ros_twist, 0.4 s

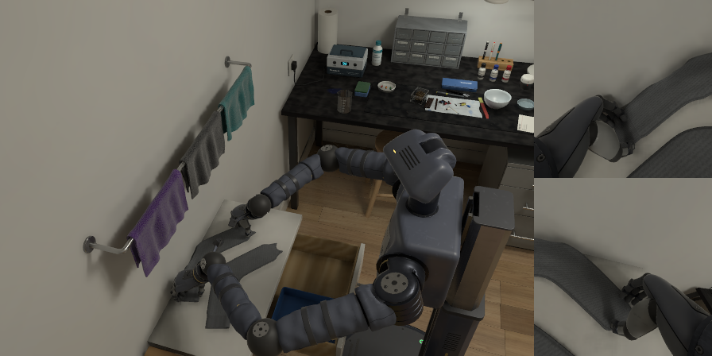R 629 -119 154, 0 1 -100, 85 -53 0, 41, tips 15 19 125, 21 75 125, 4 75 125, -12 76 121, -27 77 110. L 693 174 151, 1 0 -100, -99 -10 -1, 38, tips 15 -21 124, 21 -73 126, 4 -73 125, -12 -74 122, -28 -76 109. Base. Camera 104 915 1458, 27 -68 -68, -95 -32 -6

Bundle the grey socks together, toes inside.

right_twist: {linear: {x: 0.001, y: 0.000, z: -0.007}, angular: {x: 0.00, y: 0.00, z: 0.00}}
right_gripper: {position: 0.041}
right_thumb: {thumb_x: 0.000, thumb_y: 0.000, thumb_z: 0.000}
right_index: {index_x: 0.000, index_y: 0.000, index_z: 0.000}
right_middle: {middle_x: 0.000, middle_y: 0.000, middle_z: 0.000}
right_ring: {ring_x: 0.000, ring_y: 0.000, ring_z: 0.000}
right_little: {little_x: 0.000, little_y: 0.000, little_z: 0.000}
left_twist: {linear: {x: -0.001, y: 0.001, z: -0.010}, angular: {x: 0.00, y: 0.00, z: 0.00}}
left_gripper: {position: 0.038}
left_thumb: {thumb_x: 0.000, thumb_y: 0.000, thumb_z: 0.000}
left_index: {index_x: 0.000, index_y: 0.000, index_z: 0.000}
left_middle: {middle_x: 0.000, middle_y: 0.000, middle_z: 0.000}
left_ring: {ring_x: 0.000, ring_y: 0.000, ring_z: 0.000}
left_little: {little_x: 0.000, little_y: 0.000, little_z: 0.000}
cmd_vel: {linear: {x: 0.000, y: 0.000}, angular: {z: 0.000}}
